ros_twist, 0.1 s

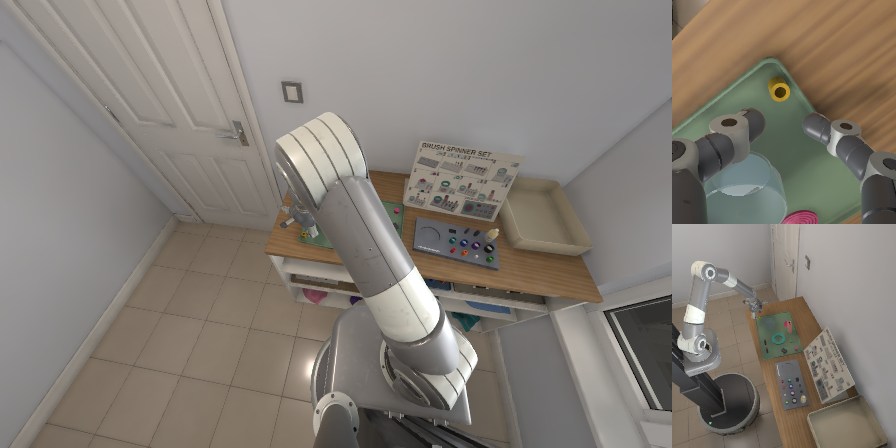R 506 360 941, 14 14 -98, 69 70 20, 30, tips 0 -27 176, 30 123 159, 0 26 178, -30 125 157. Base. Camera 11 167 1724, 56 7 -83, 13 -99 0

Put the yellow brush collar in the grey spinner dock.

twist: {linear: {x: -0.002, y: 0.029, z: -0.052}, angular: {x: 0.00, y: 0.01, z: 0.14}}
gripper: {position: 0.030}
thumb: {thumb_x: 0.000, thumb_y: 0.000, thumb_z: 0.000}
index: {index_x: 0.000, index_y: 0.000, index_z: 0.000}
middle: {middle_x: 0.000, middle_y: 0.000, middle_z: 0.000}
ring: {ring_x: 0.000, ring_y: 0.000, ring_z: 0.000}
cmd_vel: {linear: {x: 0.000, y: 0.000}, angular: {z: 0.00}}
